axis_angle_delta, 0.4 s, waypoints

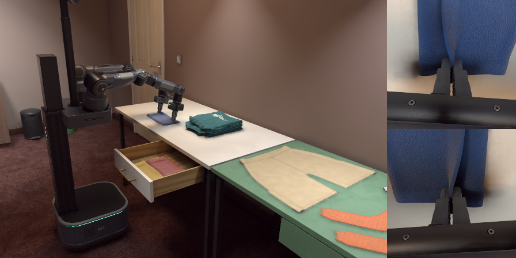R 630 -132 813, -21 0 -98, 98 1 -21, 3. L 632 104 812, -21 0 -98, -98 -2 21, 3. Base. Camera -423 -1982 1491, 52 78 -33, 84 -55 2

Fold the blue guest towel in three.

right position: -0.1 0.0 0.2; rotation: -0.64 -0.77 0.00 0.4; gripper: 2.0
left position: 0.0 0.0 0.2; rotation: 0.89 -0.45 0.00 0.5; gripper: 2.0
